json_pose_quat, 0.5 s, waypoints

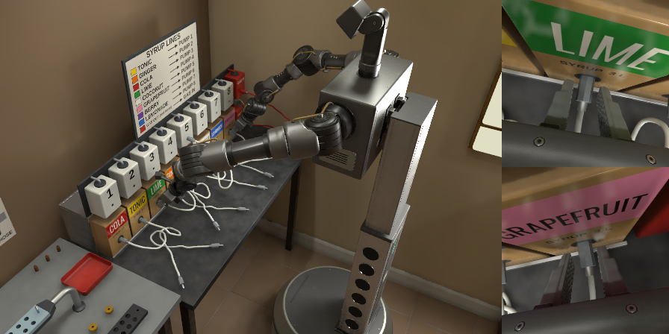R 708 -224 66, 56 5 -83, 7 -100 -1, 29. L 664 343 64, 59 5 -81, 8 -100 0, 29. Camera -325 1288 1295, 41 -67 -62, -85 -53 1
{"right": {"position": [0.708, -0.224, 0.066], "rotation": [0.013, -0.955, -0.035, -0.293], "gripper": 0.029}, "left": {"position": [0.664, 0.343, 0.064], "rotation": [0.014, -0.949, -0.038, -0.312], "gripper": 0.029}}

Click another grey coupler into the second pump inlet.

{"right": {"position": [0.683, -0.197, 0.097], "rotation": [0.012, -0.956, -0.040, -0.289]}, "left": {"position": [0.627, 0.335, 0.094], "rotation": [0.013, -0.948, -0.038, -0.316]}}
